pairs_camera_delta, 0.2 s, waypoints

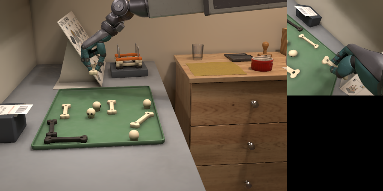R -178 -100 1316, 1 95 30, -99 4 -10, 9, tips 15 36 122, 23 60 122, 7 59 123, -8 28 65, -17 31 57. Base. Camera 431, -2 -95 -31

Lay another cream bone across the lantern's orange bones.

position x=+11 y=-35 z=+53 rotation rx=+0.5 ry=-1.0 rz=-0.3 grip=-9 thumb thumb_x=+1 thumb_y=+10 thumb_z=-3 index index_x=+0 index_y=-4 index_z=-1 middle middle_x=-1 middle_y=-6 middle_z=-3 ring ring_x=+0 ring_y=+0 ring_z=-1 little little_x=+1 little_y=+0 little_z=+1 | base forward=+0 left=+0 turn_left=+0.0
